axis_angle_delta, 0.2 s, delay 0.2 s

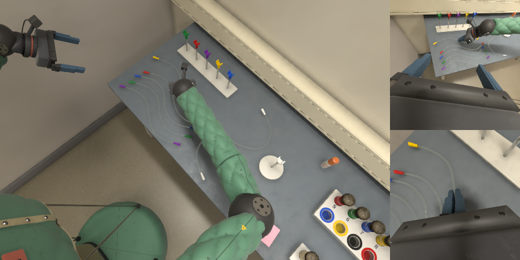R 769 294 25, 33 51 -79, 84 -53 0, 4. L 483 471 314, 71 -32 -63, -42 -91 -1, 110. Camera 423 -176 1006, 23 25 -94, 74 -67 0

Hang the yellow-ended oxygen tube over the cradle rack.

right position: 0.1 -0.1 9.1; rotation: 0.00 -0.09 -1.00 0.2; gripper: 0.0
left position: 0.0 0.0 0.0; rotation: 0.68 -0.73 -0.02 0.1
